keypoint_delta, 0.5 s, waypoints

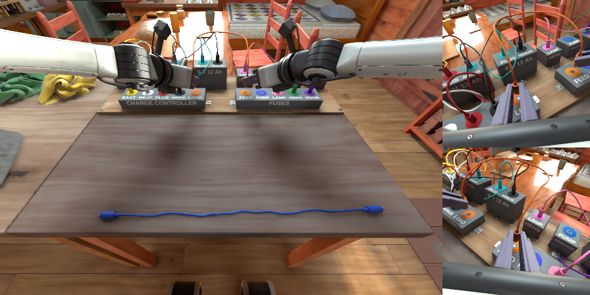R 90 279 537, -42 53 73, 87 0 50, 13. L -93 279 537, 29 53 80, 94 1 -35, 13. Base. Head 0 49. Camera 378, 0 75 66, 100 0 0

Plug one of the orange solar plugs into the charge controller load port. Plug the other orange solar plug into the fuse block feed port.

R500520500511500506489500494 L500520500489500504511500496 B500500500
